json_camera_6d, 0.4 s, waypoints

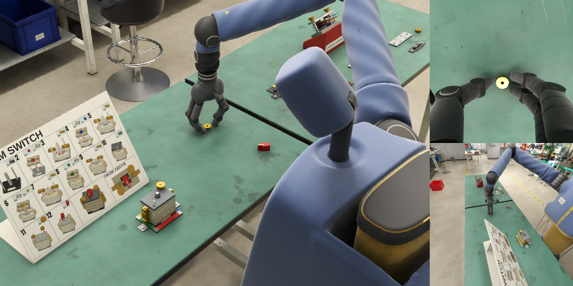R -23 -64 2048, 0 79 61, -88 30 -38, 31, tips 0 -28 177, 15 26 178, -15 26 178. Base. Camera 1236, 0 -79 -62
{"arm": {"position": [-0.023, -0.064, 2.048], "rotation": [0.484, 0.538, -0.690, -0.875, 0.298, -0.381], "gripper": 0.031, "thumb": [0.000, -0.028, 0.177], "index": [0.015, 0.026, 0.178], "middle": [-0.015, 0.026, 0.178]}, "base": [0.000, 0.000, 0.000]}

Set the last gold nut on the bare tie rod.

{"arm": {"position": [-0.023, -0.064, 2.048], "rotation": [0.484, 0.537, -0.691, -0.875, 0.297, -0.382], "gripper": 0.022, "thumb": [0.000, -0.024, 0.176], "index": [0.015, 0.021, 0.178], "middle": [-0.015, 0.021, 0.178]}, "base": [0.000, 0.000, 0.000]}
